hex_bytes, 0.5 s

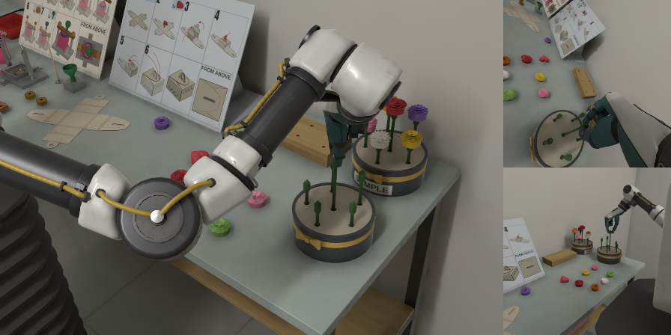R 112 545 732, 0 100 0, -5 0 100, 1, tips 15 36 125, 16 59 126, 6 45 64, -10 42 57, -22 41 52. Base. Camera 725, -3 61 79, 100 5 0

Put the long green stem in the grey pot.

8017F08A1800800800FFF800800800800800800800800800800800800800800800800800800
